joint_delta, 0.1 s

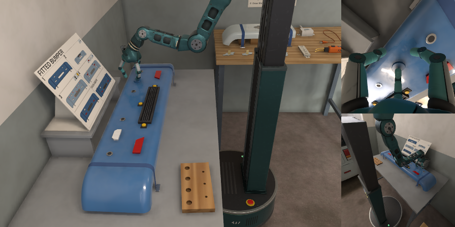R joints 8 18 86 12 -63 158, 558 -55 138, 6 -6 -100, -98 -20 -5, 61, tips 0 -39 153, 34 20 152, -32 19 149. Torso joints 808. Base. Camera 190 1341 845, 11 -82 -56, -99 -9 -6

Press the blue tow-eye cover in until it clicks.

R497498477492527497502t500499500i500500500m497502505 T499 B500500500
